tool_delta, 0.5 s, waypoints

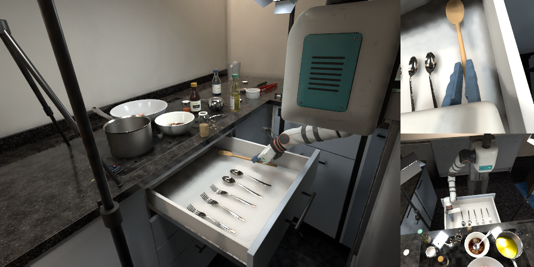R 219 557 891, -62 68 39, 56 5 82, 10. Camera 598, -3 42 91, 100 7 0

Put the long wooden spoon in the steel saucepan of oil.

R557382402556489465490
